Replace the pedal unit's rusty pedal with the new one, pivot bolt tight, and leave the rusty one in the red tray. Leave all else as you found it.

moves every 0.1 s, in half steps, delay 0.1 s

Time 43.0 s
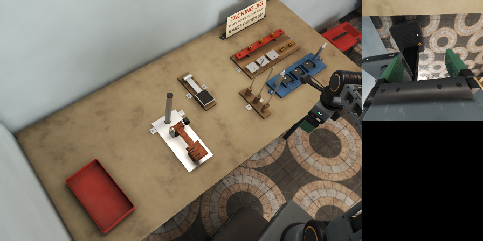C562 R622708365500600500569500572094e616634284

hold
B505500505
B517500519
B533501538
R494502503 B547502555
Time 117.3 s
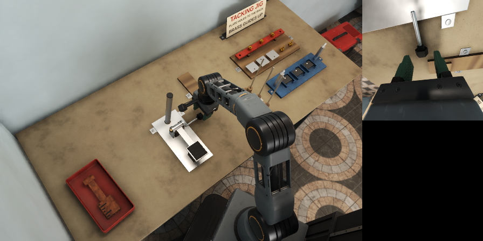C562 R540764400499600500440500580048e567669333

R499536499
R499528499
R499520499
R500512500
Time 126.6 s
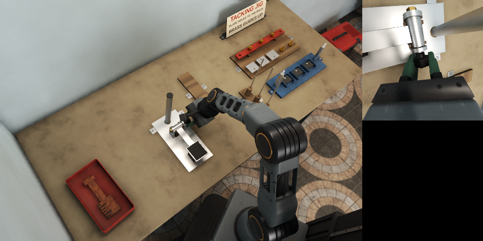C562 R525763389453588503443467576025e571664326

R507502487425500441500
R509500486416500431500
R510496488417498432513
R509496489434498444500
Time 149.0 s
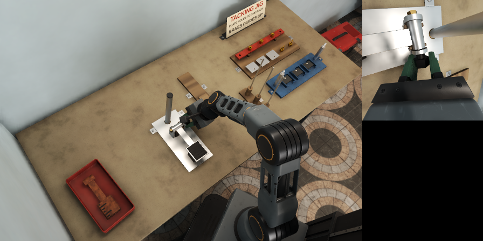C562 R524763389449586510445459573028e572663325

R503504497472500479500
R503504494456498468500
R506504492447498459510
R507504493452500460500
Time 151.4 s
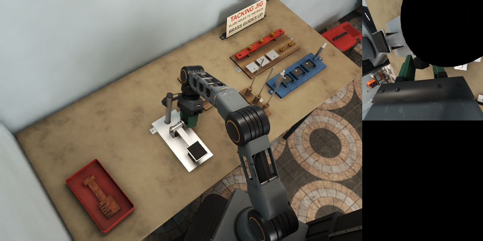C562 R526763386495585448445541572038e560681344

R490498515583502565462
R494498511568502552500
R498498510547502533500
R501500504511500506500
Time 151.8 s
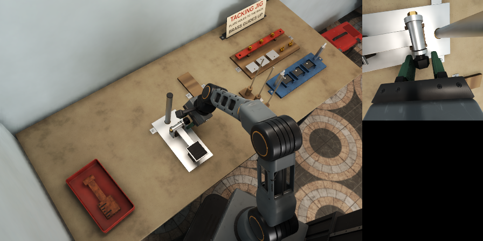C562 R524763388456590499442472577038e570665327

R501502499478500482500
R503504492445500459500
R507502487425500441500
R510500488414500432500
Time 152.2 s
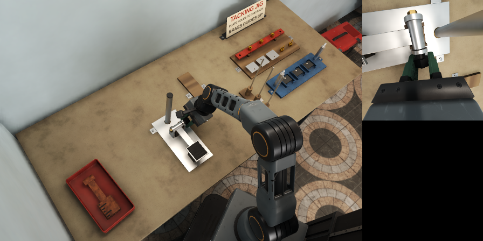C562 R524763388463592490441485579025e568667329

R510498488417500432513
R510496490434498444500
R507496493456498462500
R503500497490500490500
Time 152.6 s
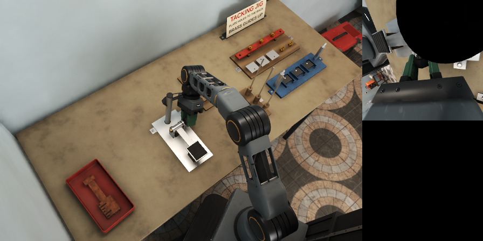C562 R526762386501579439449553568025e558686347

R499504501522500515500
R496504507554500543500
R491504511575500559500
R490500512584502566500
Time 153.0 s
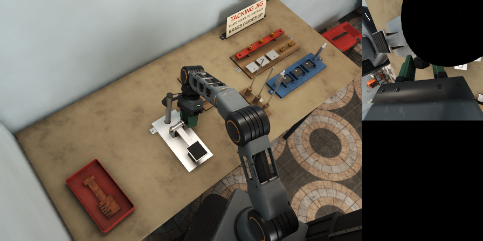C562 R526763386495585448445541573038e560681344

R490498512583502565462
R495498513568502552500
R498498510547502533500
R498500504511500506500
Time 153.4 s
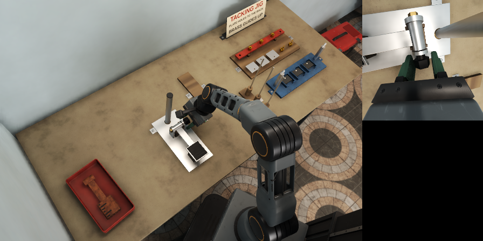C562 R524763388456590499442472577038e570665327

R501502499478500482500
R504504493445498459500
R509504489425498441500
R510502488416500431500
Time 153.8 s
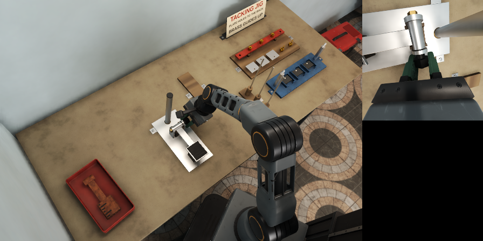C562 R524763388463592490440485579025e568667329

R512498486416500431513
R510496490434498444500
R507498493456498462500
R504500499490500490500
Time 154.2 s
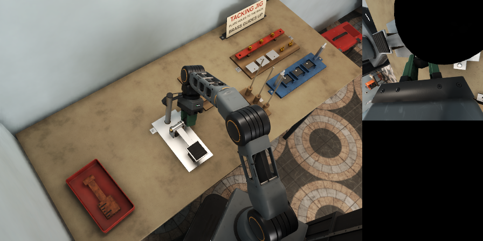C562 R526762386501579439448553567025e558686347

R497504503522500515500
R496502507555500541500
R493504510575500559500
R490502512584502566500
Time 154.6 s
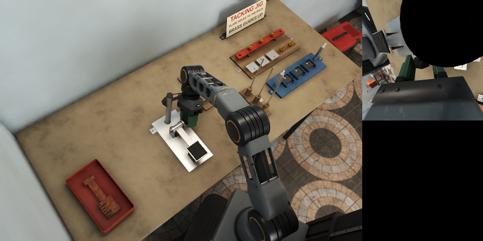C562 R526763386495585448445541573038e560681344

R488498514583502565462
R493498513568502552500
R501498510546502534500
R501500504511502506500
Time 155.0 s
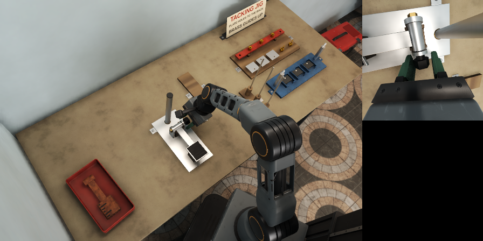C562 R524763388456590499442472577038e570665327

R503502497478500482500
R503504492445498459500
R507504487425498441500
R509502486416498431500
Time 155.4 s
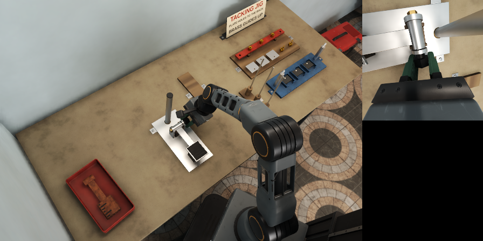C562 R524763388463592490441485579025e569667329

R510498488416498431513
R509496489434498444500
R507498493457498463500
R503500497490498490500
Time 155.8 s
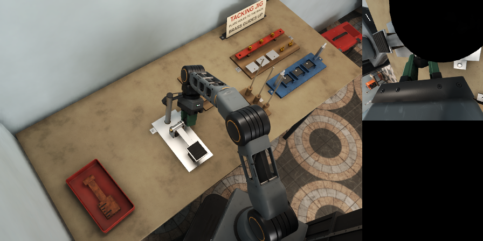C562 R526762386501579439449553567025e558686347

R499504501522500515500
R494504505555500541500
R493504510575500559500
R488500514584502566500
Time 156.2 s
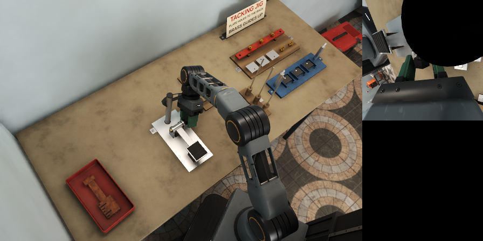C562 R526763386495585448445541573038e560681344

R490498515584502566462
R494498511568502552500
R498498510548502534500
R498500507525502518500
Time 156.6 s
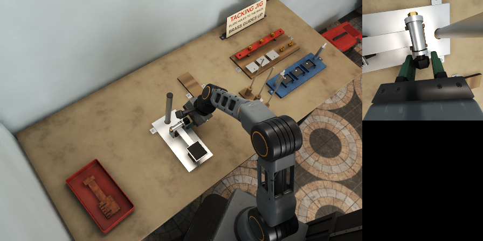C562 R524763388456590499442472577033e570665327

hold
hold
R501500501
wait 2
R501500499485500490500
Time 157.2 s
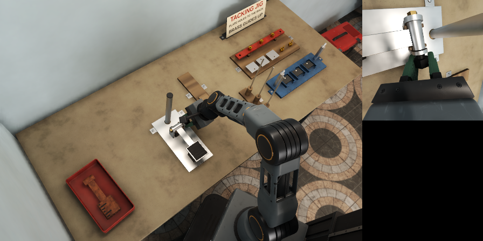C562 R524763389449586510445459573025e571664325

R504502496467500476500
R506502492443498457500
R509502489425498441500
R512500486414500432500
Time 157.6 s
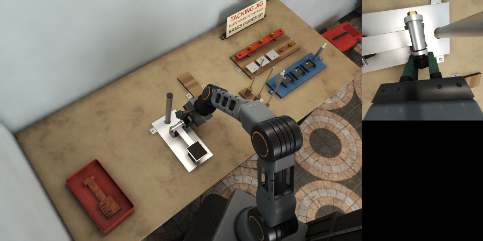C562 R524763388463592490441485579025e568667329

R512496489417500432513
R510494490434498444500
R507496493457498463500
R504498499490500490500
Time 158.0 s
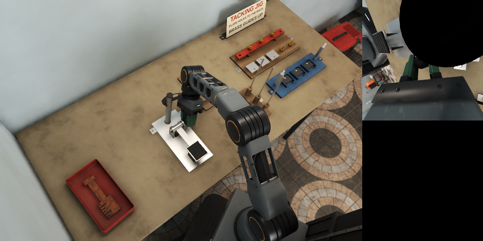C562 R526763386501579439449553568025e558686347

R500502503522500515500
R496504507554500540500
R491506511575500559500
R490500512584500566500
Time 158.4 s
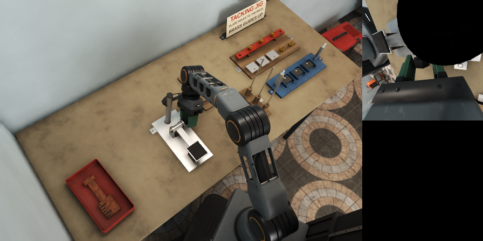C562 R526763386495585448445542573038e560681344

R490498512584502566462
R494498511568502552500
R500498508546502531500
R500500506511500506500
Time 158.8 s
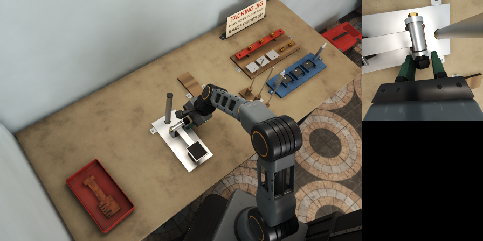C562 R524763388456590499442472577038e570665327

R501502499478500482500
R503504492445498459500
R509504489425498441500
R510500488416500431500
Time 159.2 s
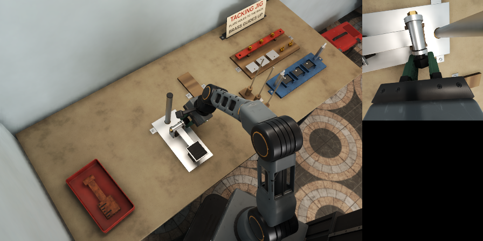C562 R524763388463592490440485579025e568667329

R510498488417500432513
R510496490434498444500
R507496493456498462500
R503500497490500490500
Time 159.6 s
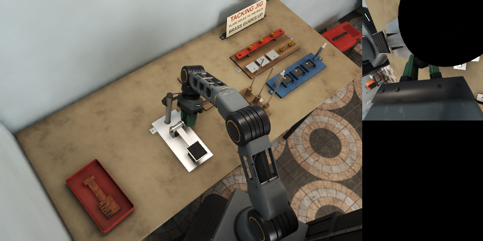C562 R526762386501579439449553568025e558686347

R499504501524500516500
R496504507555500541500
R491504511575500559500
R490502512584500566500
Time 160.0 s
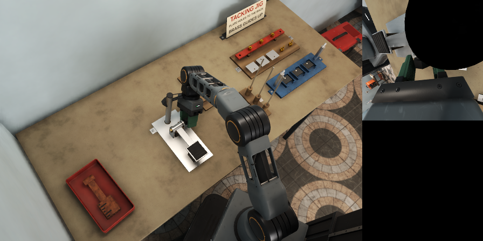C562 R526763386495585448445541573038e560681343

R491498514583502565462
R495496513568502552500
R498498510544502532500
R500502503511502506500
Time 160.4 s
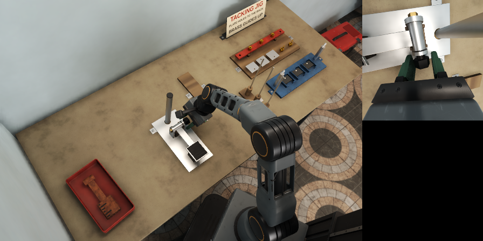C562 R524763388456590499442472577036e570665327

R501502499478500482500
R503504492445498459500
R507502487425498441500
R510500488416498431500
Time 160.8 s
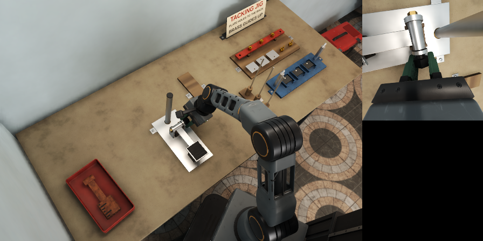C562 R524763388463592490441485579025e568667329

R510498488417498432513
R510496490434498444500
R507496493457498463500
R503500497490498490500
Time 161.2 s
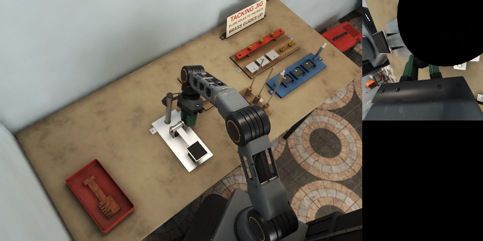C562 R526762386501579439449553567025e558686347

R499504501522500515500
R494504505555500541500
R491504511575500559500
R488500514584502566500
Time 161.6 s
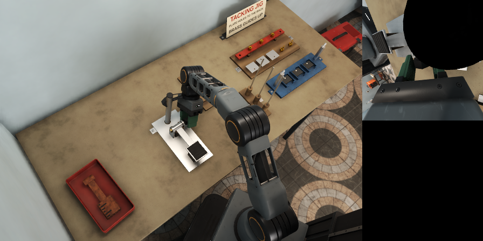C562 R526763386495585448445541573038e560681343

R490498515584502566462
R495496513568502552500
R500498508544502532500
R500502503510502507500
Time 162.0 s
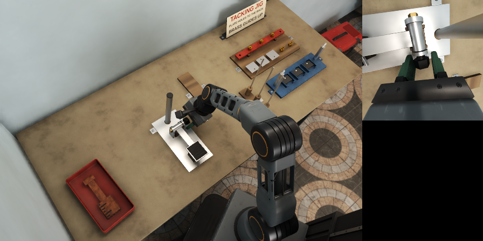C562 R524763388456590499442472577034e570665327

R500502497478500482500
R503504492446498457500
R507502487425498441500
R510500488416500431500
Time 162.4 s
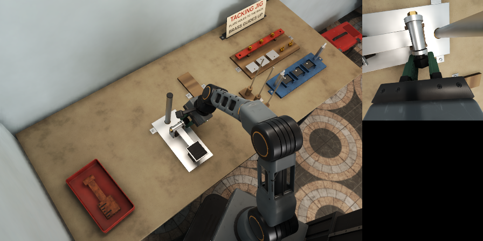C562 R524763388463592490441485579025e568667329

R510498488416500431513
R510496490434498444500
R507496493457498463500
R503500497490498490500
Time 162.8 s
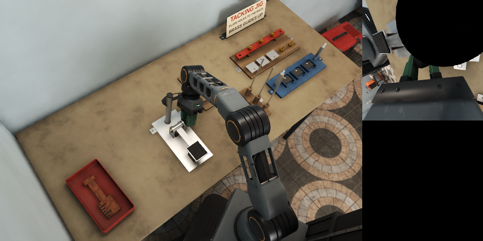C562 R526762386501579439449553567025e558686347

R499504501522500515500
R494504505554500540500
R493504510576502558500
R491502514584502566500
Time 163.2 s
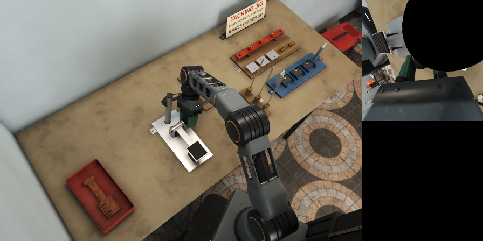C562 R525763386495585448445541572038e559681343

R490498515584502566462
R494498514568502552500
R500498508546502531500
R500500503511500506500
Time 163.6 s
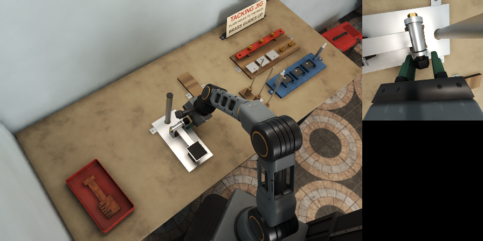C562 R524763388456590500443472577038e570665327

R500502497478498482500
R503504492445498459500
R507504487425500441500
R510502488414500432500
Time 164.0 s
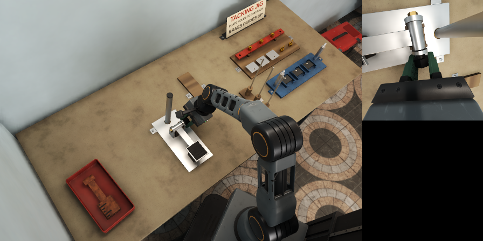C562 R524763388463592490440485579025e568667329

R510498488417498432513
R509498489434498444500
R507498493456498462500
R504500496490500490500
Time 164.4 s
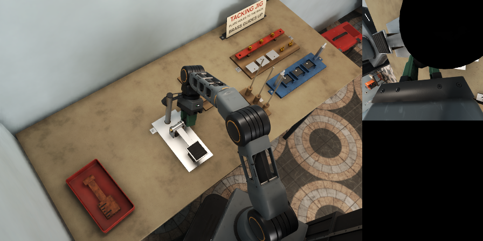C562 R526762386501579439449553568025e558686347

R500504500522500515500
R497508506554500540500
R493506510576500558500
R490500512586500568500
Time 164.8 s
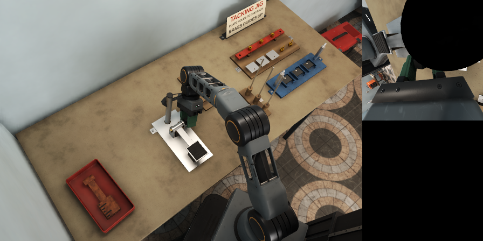C562 R525763386495585448445542573038e559681344

R488498514583502565462
R494498514568502552500
R500498511548502534500
R500498506526502516500
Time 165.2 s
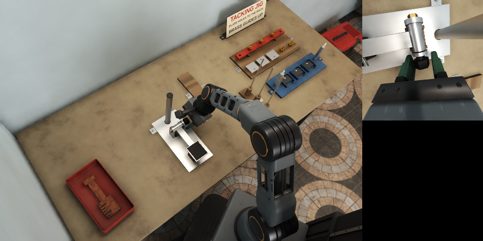C562 R523763388456590499442472577037e570665327

hold
hold
R500500500
hold
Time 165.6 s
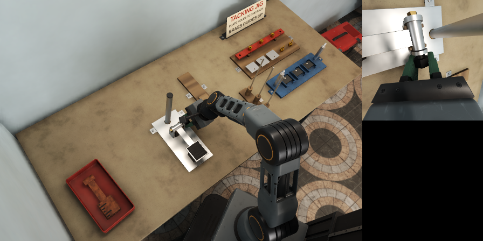C562 R524763389450586510445459573025e571663324

hold
R501502499485500490500
R502502496470498479500
R504502493452498463500
R507502490439498453500
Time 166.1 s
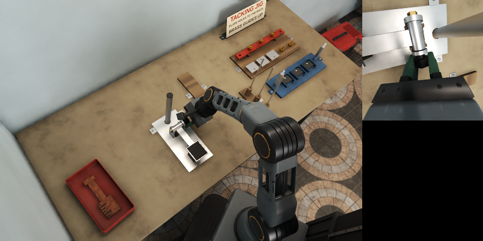C562 R524763388458591497442476578025e570665326

R509500489430500445500
R509498489431500444500
R506498492449498457500
R506498495470500474500
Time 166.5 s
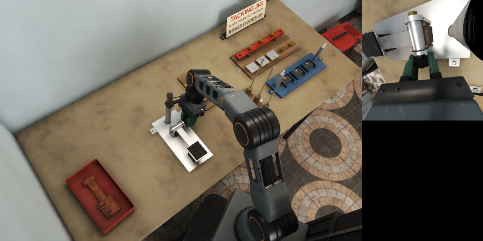C562 R525763386491588453444535575025e562677340

R504498496481500482500
R504498496482498484500
R504498496482498484500
R504498496482498484500
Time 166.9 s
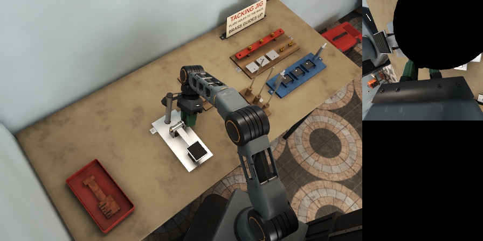C562 R526763386501581441448551569025e558684346

R504498496481500485500
R500500500501500501500
hold
hold
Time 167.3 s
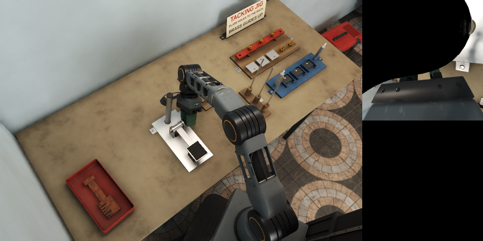C562 R526762386503579439449554567025e557687347

hold
hold
R500500500500500500517
hold
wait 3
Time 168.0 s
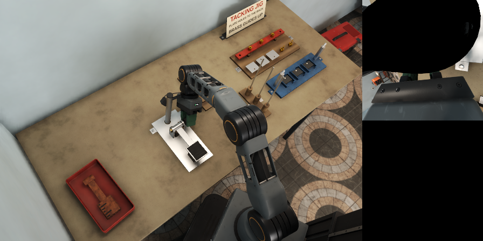C562 R526762386503579439449554567027e557686347

hold
R500498500500500500538
R500486508
R499470523
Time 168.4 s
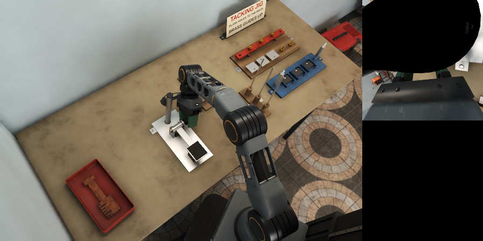C562 R526762386503579439449554567051e557686347

R503450533506498500500
R509436533514498500500
R522428518531496504500
R537430498547494506500
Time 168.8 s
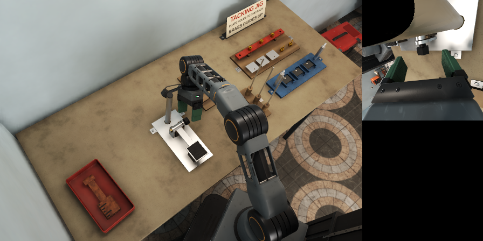C562 R527753391503582443449551569080e558685347

R546430482556492507500
R547432477561490506500
R543440479555490506500
R536450483547492506500
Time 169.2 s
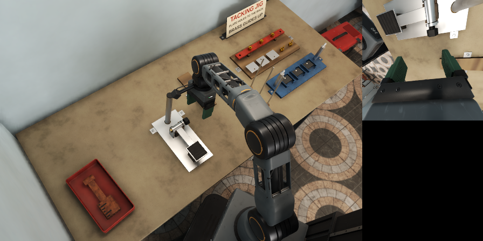C562 R535739389502597477443520580080e568666327

R523468489530496502500
hold
hold
hold
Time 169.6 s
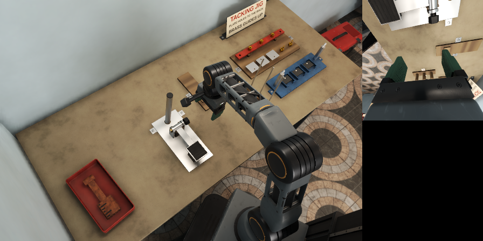C562 R540732386500600500440500580080e574658313

hold
hold
hold
hold
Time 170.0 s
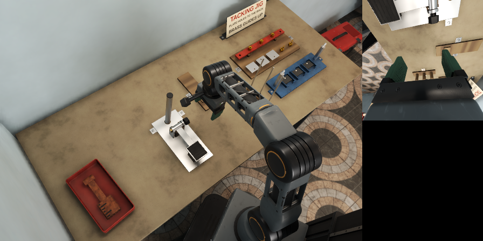C562 R540732386501600499440501580080e574658313

hold
hold
hold
hold
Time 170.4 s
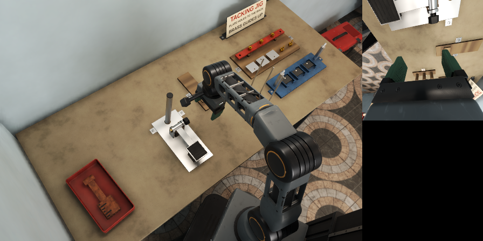C562 R540732386501600499440501580080e574658313

done
